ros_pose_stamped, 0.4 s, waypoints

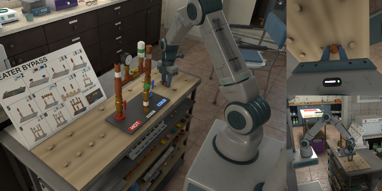R 483 -284 22, 0 0 -100, -93 36 0, 27. Base. Camera 55 705 696, 41 -71 -58, -86 -51 2
pose: {position: {x: 0.4834, y: -0.2842, z: 0.0221}, orientation: {x: 0.567, y: -0.823, z: 0.001, w: 0.000}}
gripper: {position: 0.0273}
base: {forward: 0.0000, left: 0.0000, turn_left: 0.000}

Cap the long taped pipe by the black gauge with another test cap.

pose: {position: {x: 0.4834, y: -0.2842, z: 0.0301}, orientation: {x: 0.567, y: -0.823, z: 0.001, w: 0.001}}
gripper: {position: 0.0004}
